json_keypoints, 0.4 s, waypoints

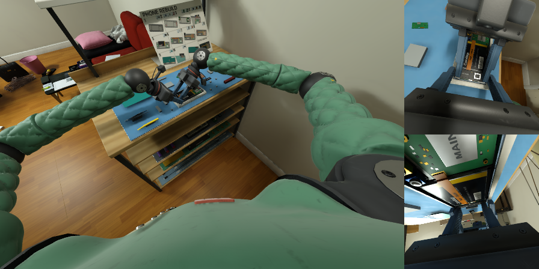R 688 -27 44, -32 70 -64, -91 -41 0, 45. L 684 -19 39, 28 -62 -73, -91 -41 0, 75. Base. Camera 130 -18 506, 54 -13 -83, -24 -97 0
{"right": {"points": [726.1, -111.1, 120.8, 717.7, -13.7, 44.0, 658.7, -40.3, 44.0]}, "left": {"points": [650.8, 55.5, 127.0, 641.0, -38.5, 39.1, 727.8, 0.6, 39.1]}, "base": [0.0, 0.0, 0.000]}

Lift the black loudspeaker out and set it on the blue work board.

{"right": {"points": [726.0, -110.9, 125.1, 713.3, -15.7, 48.0, 663.0, -38.4, 48.0]}, "left": {"points": [650.6, 54.6, 119.9, 643.5, -37.3, 30.9, 725.1, -0.1, 31.2]}, "base": [0.0, -0.2, -0.001]}
